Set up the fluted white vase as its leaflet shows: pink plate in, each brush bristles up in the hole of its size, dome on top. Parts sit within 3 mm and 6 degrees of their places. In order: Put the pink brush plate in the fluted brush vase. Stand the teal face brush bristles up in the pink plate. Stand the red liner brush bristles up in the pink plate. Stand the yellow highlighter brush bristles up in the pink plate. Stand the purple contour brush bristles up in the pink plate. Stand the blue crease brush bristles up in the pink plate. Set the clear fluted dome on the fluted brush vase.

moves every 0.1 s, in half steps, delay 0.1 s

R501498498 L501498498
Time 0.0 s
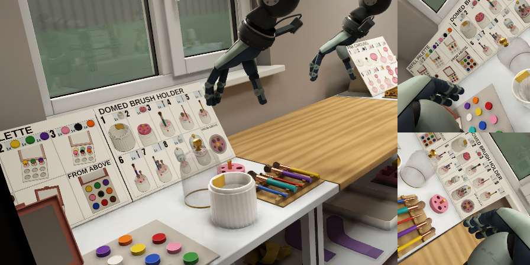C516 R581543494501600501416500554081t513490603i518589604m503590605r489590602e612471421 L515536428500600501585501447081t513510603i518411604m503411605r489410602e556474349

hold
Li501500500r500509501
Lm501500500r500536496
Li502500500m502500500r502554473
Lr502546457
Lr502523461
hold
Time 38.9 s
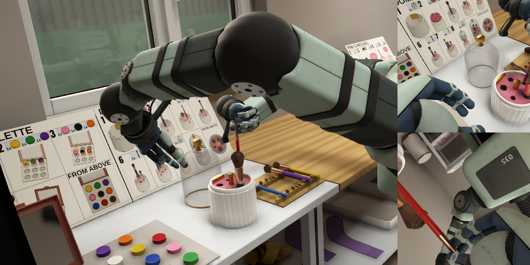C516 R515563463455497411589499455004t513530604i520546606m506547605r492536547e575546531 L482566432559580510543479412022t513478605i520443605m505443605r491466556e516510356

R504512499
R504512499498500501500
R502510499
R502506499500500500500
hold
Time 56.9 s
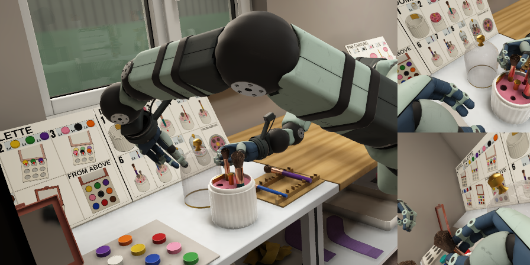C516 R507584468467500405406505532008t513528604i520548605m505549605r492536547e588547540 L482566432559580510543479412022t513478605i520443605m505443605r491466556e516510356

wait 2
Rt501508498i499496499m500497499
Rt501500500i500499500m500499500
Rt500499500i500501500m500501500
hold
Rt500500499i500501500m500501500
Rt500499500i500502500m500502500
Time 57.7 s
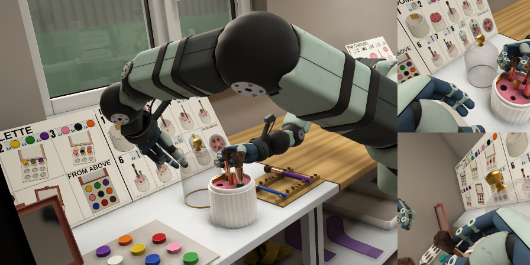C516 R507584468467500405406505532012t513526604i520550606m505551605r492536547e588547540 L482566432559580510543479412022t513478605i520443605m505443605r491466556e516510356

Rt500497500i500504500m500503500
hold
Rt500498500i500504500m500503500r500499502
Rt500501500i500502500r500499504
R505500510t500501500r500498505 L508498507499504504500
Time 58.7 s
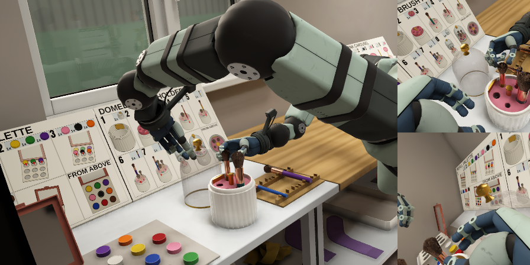C516 R512582479474509404403501526018t513524604i520555606m505555605r492534555e598540544 L491564444546589497525484404022t513478605i520443605m505443605r491466556e518504365

R519444596549462502500 L584502601506552529500
R505438600556458502500 L586512601507554525500
R496434603560456503500 L586522601510554522500
R491434598558456503500 L584528596514550517500
R497436587549462502500 L582534594515548513500
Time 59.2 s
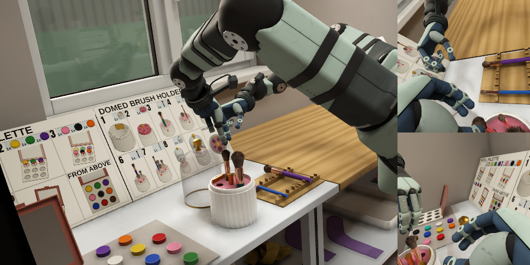C516 R514568506507554416401495488018t513524604i520555606m505555605r492534555e602521540 L512568471521597488480492402022t513478605i520443605m505443605r491466556e519500387

R503444572539470501500 L581540591515548511500e496528589
R508458557527480500500 L579546591518546510500
R507472540516488501500 L579554591520544508500
R506486523508494500500 L574560587522542504500
R504494507 L571568584524542503500
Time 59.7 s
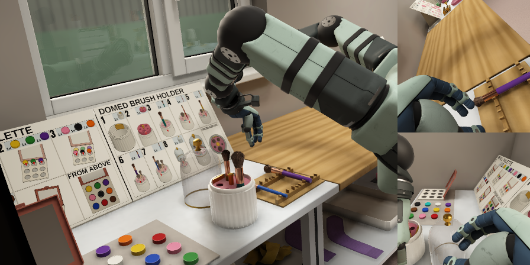C516 R515558521520571432404499471018t513524604i520555606m505555605r492534555e598517537 L532581496509600497443503418022t513478605i520443605m505443605r491466556e520509411

L560572572523536501500
L545574553521530500500
L529564534515520500500
L516552515508510500500
L507532504504504501500
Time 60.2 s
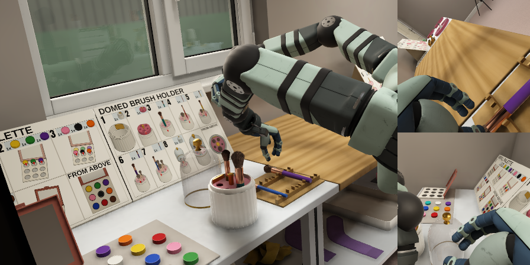C516 R515558522520571432404499471018t513524604i520555606m505555605r492534555e598517537 L542599510510599509425513435022t513478605i520443605m505443605r491466556e521524426

L502514499
hold
hold
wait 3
R502496494 L499498496
hold
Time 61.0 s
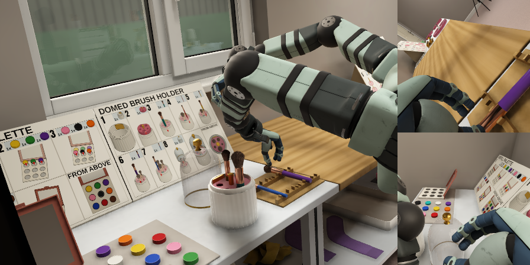C516 R515558521520571432404499471018t513524604i520555606m505555605r492534555e598517537 L542601510509599510425513436022t513478605i520443605m505443605r491466556e521526426

L499498496
hold
hold
L502516501
L503532503501498498500
L503538503
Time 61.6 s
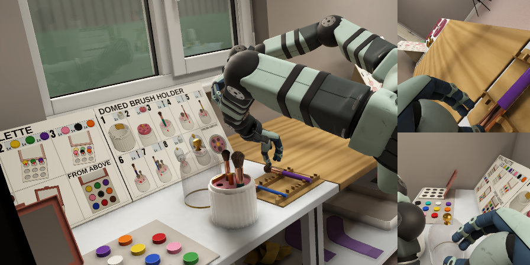C516 R515558521520571432404499471018t513524604i520555606m505555605r492534555e598517537 L542603510509599510425514436022t513478605i520443605m505443605r491466556e521528427

L504528501
L502516499
R501498496
hold
hold
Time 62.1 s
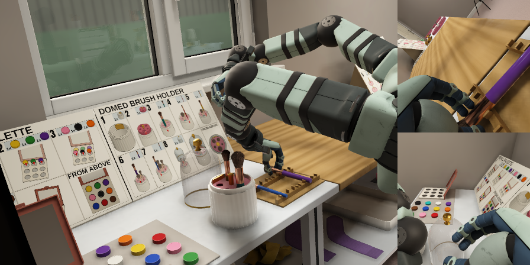C516 R515558521520571432404499471018t513524604i520555606m505555605r492534555e598517537 L543608511510599510425514435022t513478605i520443605m505443605r491466556e521531428

Lt500495500i500504500m500503500
Lt500494500i500505500m500504500
Lt500494500i500505500
Lt500494500i500506500m500504501
Lt500498499i500501499m500501500
Lt501491497i499504498m500503498r500500499
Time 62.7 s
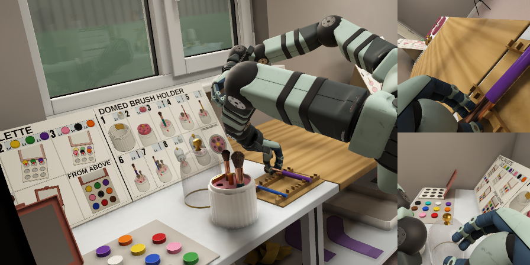C516 R515558521520571432404499471018t513524604i520555606m505555605r492534555e598517537 L543608511510599510425514435014t513473605i520448606m505447606r491466556e521531428

Lt501484494i499507497m500506496r500500497
Lt502480492i499509497m500508496
hold
Lt502482493i498509497r500500498
Lm499508497r500500498
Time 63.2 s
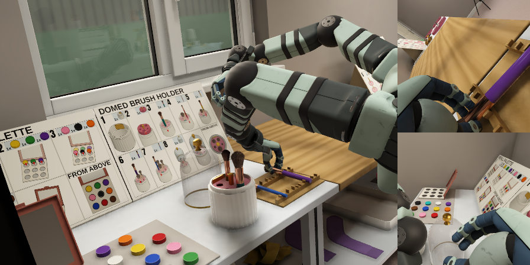C516 R515558521520571432404499471018t513524604i520555606m505555605r492534555e598517537 L543608511510599510425514435011t513471604i520448605m506447604r491466553e521531428

Lr500500498
hold
L501488498i499510497r500500498
L501470498
L492444491508504502500
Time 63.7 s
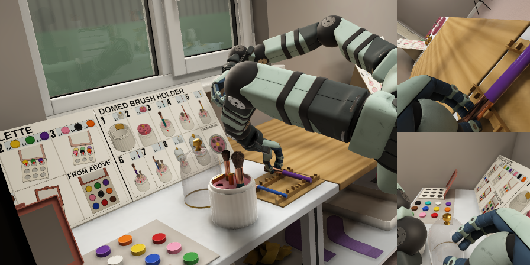C516 R515558521520571432404499471018t513524604i520555606m505555605r492534555e598517537 L543607511510599510425514435011t513471604i520448605m505447604r491466550e521529428

L478420483520510504500r500499498
L463402472528514504500e472456439
L449394462534518506500
L441390453538520507500
L438392448540520506500r500499499
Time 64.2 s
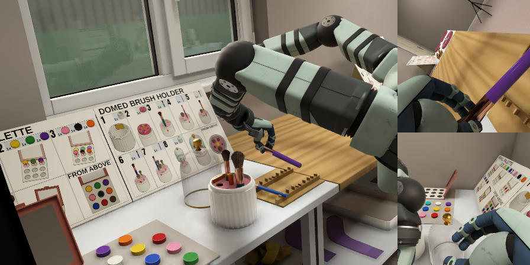C516 R515558521520571432404499471018t513524604i520555606m505555605r492534555e598517537 L534584505508595530418523448011t513471604i520448605m505447604r491465548e515517412

L437396445542520506500
L434400440544522507500
L434402436546524508500
L433408432550526509500
L435416426554528508500
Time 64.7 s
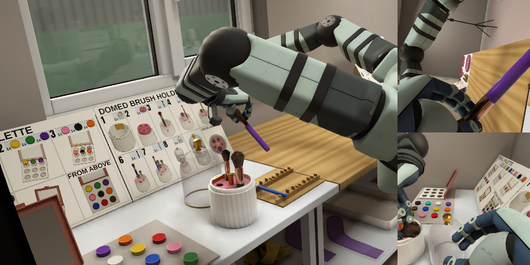C516 R515558521520571432404499471018t513524604i520555606m505555605r492534555e598517537 L517557491511577563408532477011t513471604i520448605m505447604r491464547e509515390

L433426419562532510500
L438446414564532511500
L450474418564532511500
L464504424562532510500
L476536434558530509500
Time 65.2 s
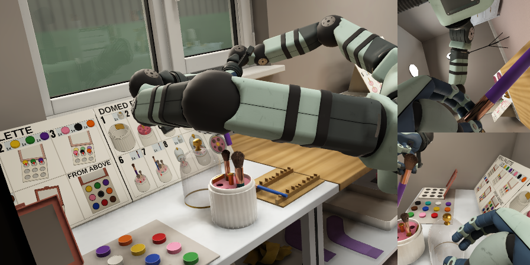C516 R515558521520571432404499471018t513524604i520555606m505555605r492534555e598517537 L502542471527535589405523520011t513471604i520448605m505447604r491464547e501536377

L489560447552526507500
L500578458546522508500e500612500
L506576473534518506500
L508556486520512502500
L507534496
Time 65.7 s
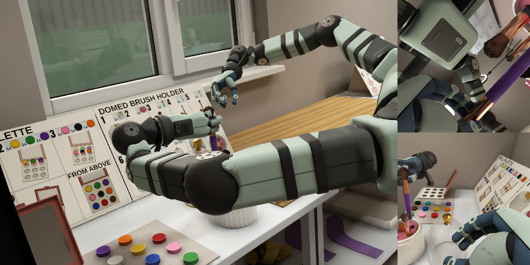C516 R515558521520571432404499471018t513524604i520555606m505555605r492534555e598517537 L500557460544502590410503544011t513471604i520448605m505447605r491464547e501560377

L504514499502502501500
hold
hold
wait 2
L504500499
hold
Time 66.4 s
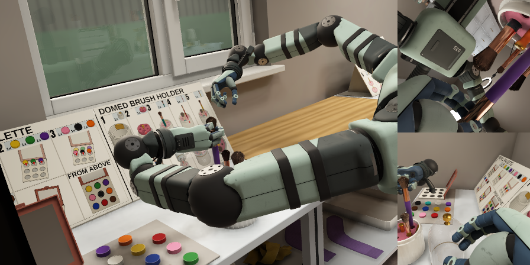C516 R515558521520571432404499471018t513524604i520555606m505555605r492534555e598517537 L500560460545500589411502545011t513471604i520448605m505447605r491464547e501562377

L504498499
hold
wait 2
L502502499
L503506497499500502500
L503510497499498504500
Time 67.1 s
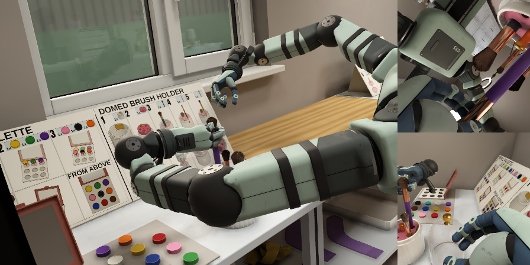C516 R515558521520571432404499471018t513524604i520555606m505555605r492534555e598517537 L500561460545501589411502545011t513471604i520448605m505447605r491464547e501562377

L503510497
L503510497
L503512497
L502512499
L502508499
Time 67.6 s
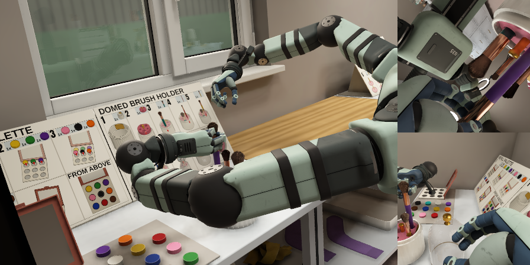C516 R515558521520571432404499471018t513524604i520555606m505555605r492534555e598517537 L500564459544502590410501544011t513471604i520448605m505447605r491464547e501562377

hold
hold
hold
L502520499
L502542499
L504556499
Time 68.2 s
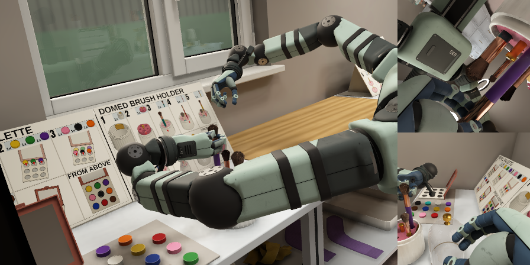C516 R515558521520571432404499471018t513524604i520555606m505555605r492534555e598517537 L500567459544502590410501544011t513471604i520448605m505447605r491464547e502564378

L504556499501502502500
L505552497
L503544497
L502532499t502483494
L502520499
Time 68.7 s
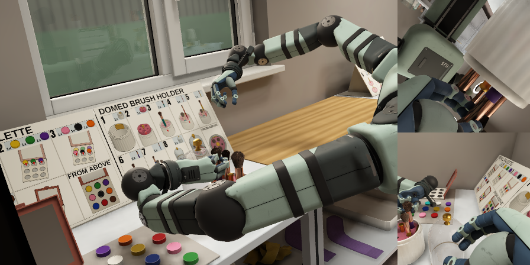C516 R515558521520571432404499471018t513524604i520555606m505555605r492534555e598517537 L500581459545501589411500545011t513471604i520448605m505447605r491464547e503570380

L502508499
hold
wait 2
L502498499
hold
hold
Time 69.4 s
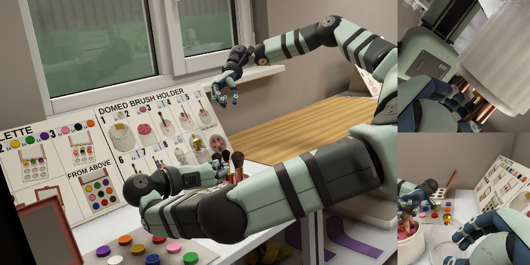C516 R515558521520571432404499471018t513524604i520555606m505555605r492534555e598517537 L501582460545501589411500545011t512472604i520448605m505448604r491464547e503571380

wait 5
Lt502488496i499507498m500505498
Lt501496499i500502499m500502499
Lt500501500i500499500m500499500
hold
Li500499500m500499500
Lt500501500i500499500m500499500
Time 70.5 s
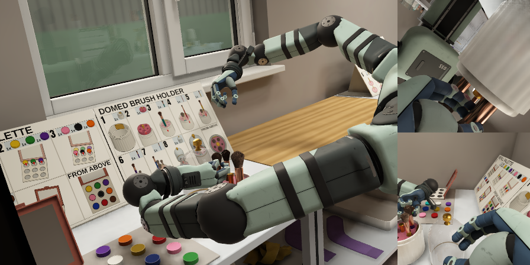C516 R515558521520571432404499471018t513524604i520555606m505555605r492534555e598517537 L500582460545502589411500545016t512474605i520446605m506446605r491464547e503570380

Lt500503500i500497500m500497500
Li500497500
Lt500503500i500498500r500501501
Lr500501504
L501498496m500501500
L493500481r500501505
L485498466498498499500r500501504
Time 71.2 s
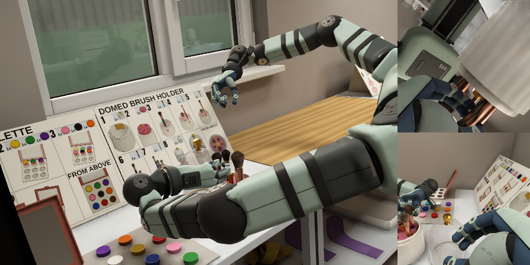C516 R515558521520571432404499471018t513524604i520555606m505555605r492534555e598517537 L500582459545502589411500545021t512477605i520444605m505444605r491465550e503571379

L484484462489492501500m500500501r500501504
L488468469481488501500
L498458487477484501500
L506456502475482501500r500500501e487426494
L512454508473484500500
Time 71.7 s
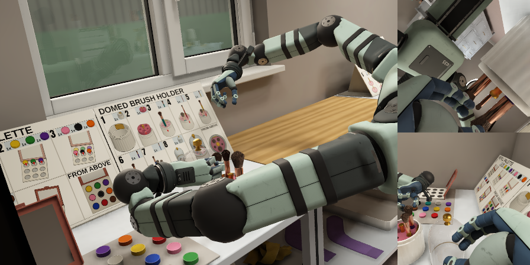C516 R515558521520571432404499471018t513524604i520555606m505555605r492534555e598517537 L497576453536514592407505536021t512477605i520444605m506444606r492466555e501558372

L515458511473484500500
L518468516473484500500e507380512
L519474520473482500500e518384510
L520478523472480502500e521396506
L520480525472480502500e529410509
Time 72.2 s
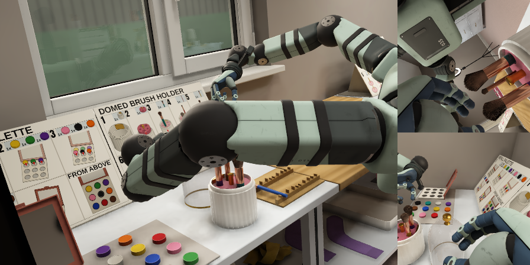C516 R515558521520571432404499471018t513524604i520555606m505555605r492534555e598517537 L500568458522537590402512518021t512477605i520444605m506444606r492466555e504528375

L533486543460474501500e539400529
L549494567445464502500
L559512582434456503500
L561530587432454504500
L561550587432454503500
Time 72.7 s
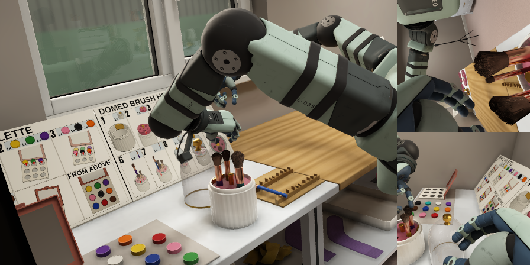C516 R515558521520571432404499471018t513524604i520555606m505555605r492534555e598517537 L510569473496574568402511482021t512477605i520444605m506444606r492466555e519501391

L561566587432454503500
L557578582434454503500
L553584574434456503500
L540584556439458502500
L526578537447462503500
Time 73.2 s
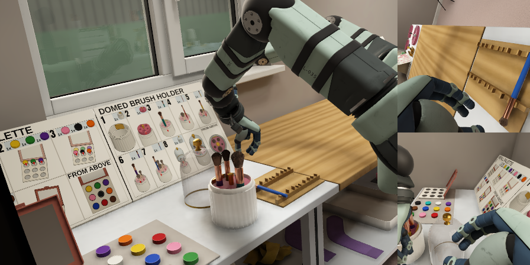C516 R515558521520571432404499471018t513524604i520555606m505555605r492534555e598517537 L523590492478597508418486445021t512477605i520444605m506444606r492466555e534504423

L510560516464474502500
L499544502483488501500e491542524
L495524494
L500508494500500500500
hold
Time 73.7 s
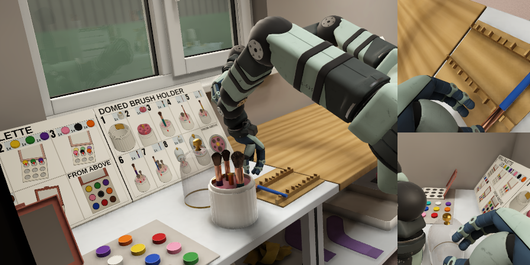C516 R515558521520571432404499471018t513524604i520555606m505555605r492534555e598517537 L525602495478596482427472437021t512477605i520444605m506444606r492466555e534512431

hold
L497516497t500499500i500501500m500502500
L491532495502498501500t501498500
L492536493t501493498i500503499m500504498r500500499
L494528492t500499500i500501500m500501500r501500500
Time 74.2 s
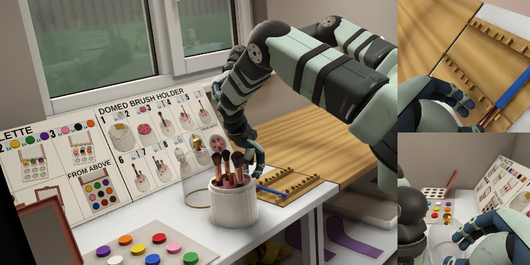C516 R515558521520571432404499471018t513524604i520555606m505555605r492534555e598517537 L524606495478596483428472436019t512476605i520444605m505445606r492466555e533515432

L498516493t500497499i500501500m500502499r501500500
Lt501493498i499504499m500504499r500500499
Lt501485495i499507498m499508497r499500497
Lt500502500i500499500m500499500r499500500
Lt499506502i501498501m500497501
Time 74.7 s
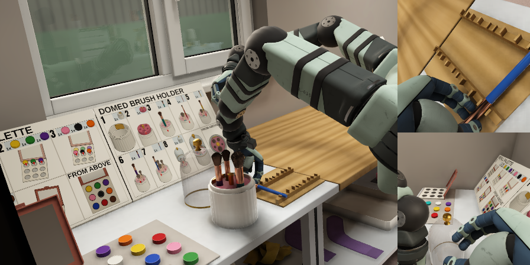C516 R515558521520571432404499471018t513524604i520555606m505555605r492534555e598517537 L523609494478596483428472436007t513469603i519449604m505449604r492466553e532516432

Lt499508502i501497501m500496501r500500502
Lt500504502i500499501m500498501
L499498498t500501500
hold
Li500501500m500501500
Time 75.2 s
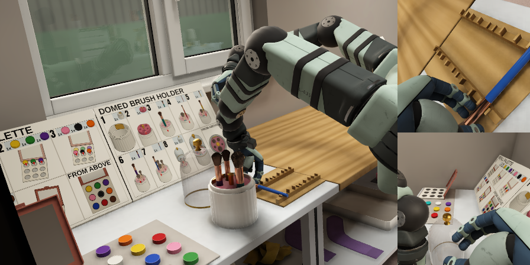C516 R515558521520571432404499471018t513524604i520555606m505555605r492534555e598517537 L523609494478596483428472436017t512476605i520446606m505446605r491466555e532516432

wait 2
Lt500497500i500504500m500503500
Lt500496500i500506500m500505500
Li500506500m500505500
Lt500496501i500506500m500505500
Lt500500501i500501499m500505499
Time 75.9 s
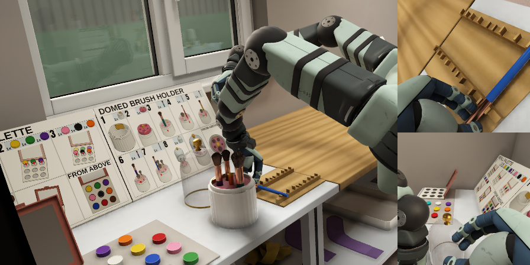C516 R515558521520571432404499471018t513524604i520555606m505555605r492534555e598517537 L523609494478596483428472436009t513472604i520451606m505451606r491466555e532516432

Lt500499500i500503499m500501500
Lt501493497i499504498m500502498
Lt501488495i499506498m500503498r500500498
Lt501485495i498507498m500505497
Lt501487496r500500497
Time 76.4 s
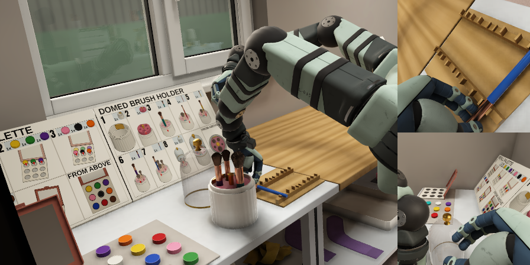C516 R515558521520571432404499471018t513524604i520555606m505555605r492534555e598517537 L523609494478596483428472436007t513471604i520453606m506452605r491466554e532516432

Li498508497m499506497
Lr500500498
Lr500500498
hold
Lr500500498
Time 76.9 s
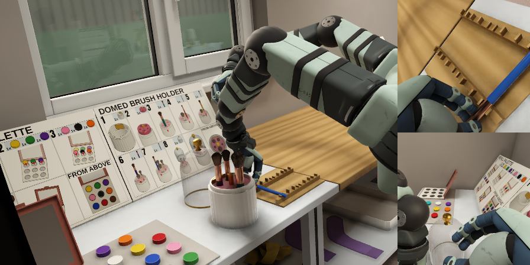C516 R515558521520571432404499471018t513524604i520555606m505555605r492534555e598517537 L523609494478596483428472436006t512471604i520453606m505452605r491466551e532516432

L501488496501502498500
L501470496r500499498
L502448488505506491500
L504428474508516480500
L499412454514526469500m500505498r500499498
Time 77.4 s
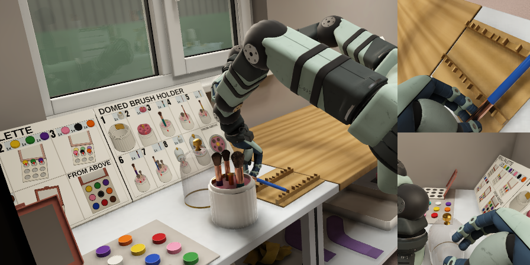C516 R515558521520571432404499471018t513524604i520555606m505555605r492534555e598517537 L523600492484598487423480440006t512471604i520453605m505452605r491465549e530512426

L499402435520536460500
L494402423528540454500
L491404418536544450500
L486418416544542453500
L480432421551540457500
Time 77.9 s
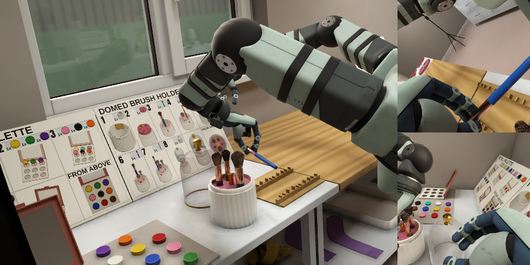C516 R515558521520571432404499471018t513524604i520555606m505555605r492534555e598517537 L523575474523596514407526473006t512471604i520453605m505452605r491464547e513514401

L479444425557536463500
L475454432562532467500
L471462437567528470500
L469470445570524475500
L469478451574518483500e485620454
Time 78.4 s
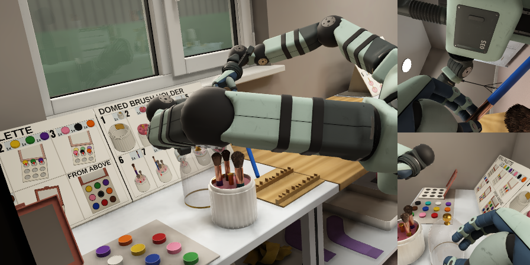C516 R515558521520571432404499471018t513524604i520555606m505555605r492534555e598517537 L517562459555567551417551522006t512471604i520453605m505452605r491464547e501540381

L467484459577512488500e498610466
L468486467577508494500
L468490474578504498500
L469494484575498506500
L473500494573494514500
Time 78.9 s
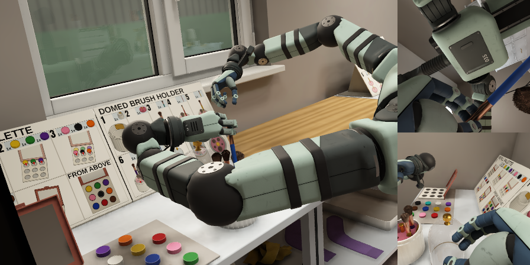C516 R515558521520571432404499471018t513524604i520555606m505555605r492534555e598517537 L508558451560519578421525555006t512471604i520453605m505452605r491464547e502563375

L482506499558492515500
L494514500536496511500t503487496i499506498r500499500e503514503
L500514500515498505500e500504500
hold
hold
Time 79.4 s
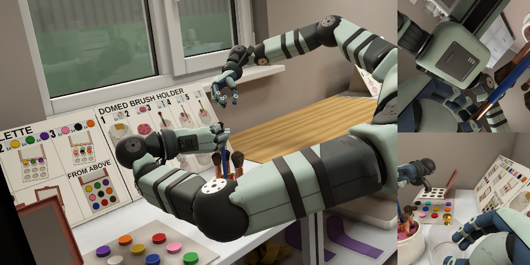C516 R515558521520571432404499471018t513524604i520555606m505555605r492534555e598517537 L505560452556500583417501556006t513471604i520453606m505452605r491464547e502566375

L502498499500500500500
hold
L502502499
L502506499
L502510499498500501500
L501510498e500496500
L501510498e498496499
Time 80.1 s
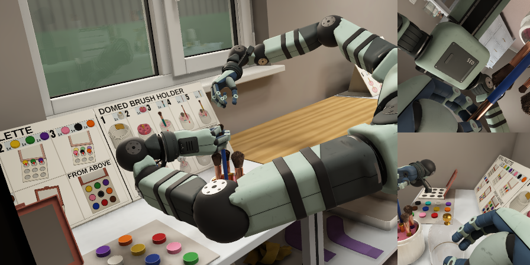C516 R515558521520571432404499471018t513524604i520555606m505555605r492534555e598517537 L505561452556501583417502556006t513471604i520453606m505452605r491463547e502566375

L502510499
L502510499
L502506499
L502502499
hold
